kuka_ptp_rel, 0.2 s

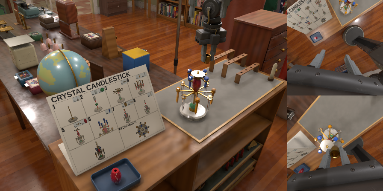R joints 111 -1 -115 87 -67 23 -146, 528 -20 291, -1 0 -100, -59 -80 1, 27. L joints 161 35 -129 113 -80 53 98, 400 303 569, 0 0 -100, -82 -58 0, 62. Torso joints 838. Camera 132 850 728, 54 -63 -56, -76 -65 -1

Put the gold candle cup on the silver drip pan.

R: PTP_REL {A1 -1.14, A2 -3.57, A3 -1.35, A4 -5.86, A5 0.58, A6 1.54, A7 -3.14}
R: GRIP(22.1)
L: PTP_REL {A1 -0.02, A2 -0.07, A3 0.04, A4 -0.02, A5 0.02, A6 0.02, A7 0.06}
